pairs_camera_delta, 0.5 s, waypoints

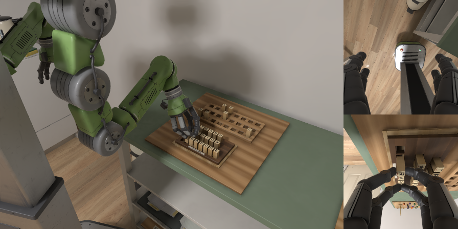R 70 69 910, 39 88 26, 63 -46 63, 12, tips 19 -13 147, 18 14 147, -18 7 146, -18 -6 146. L -454 -137 1013, 2 81 58, 97 13 -21, 126, tips 18 74 147, 18 -74 147, -18 -74 147, -18 74 147. Base. Camera 665, -2 -81 -58

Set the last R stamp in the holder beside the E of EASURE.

R: position x=-1 y=+12 z=+9 rotation rx=+2.5 ry=+1.2 rz=-1.6 grip=-12 thumb thumb_x=+0 thumb_y=+6 thumb_z=-3 index index_x=+0 index_y=-10 index_z=-4 middle middle_x=+0 middle_y=-6 middle_z=-3 ring ring_x=+0 ring_y=+7 ring_z=-3 | L: position x=+0 y=+0 z=+0 | base forward=+0 left=+0 turn_left=+0.0
